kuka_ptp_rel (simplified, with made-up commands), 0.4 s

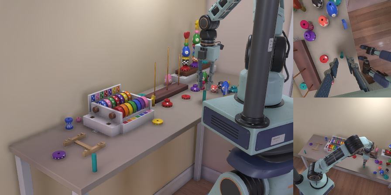R joints 46 42 37 105 -35 45 -103, 491 -150 91, 0 0 -100, -92 -38 0, 32. Torso joints 379. Base. Camera -671 772 591, 82 -44 -36, -47 -88 1

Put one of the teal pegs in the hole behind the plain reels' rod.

PTP_REL {A1 -0.77, A2 1.42, A3 -1.08, A4 -0.02, A5 -1.07, A6 -1.40, A7 0.73}
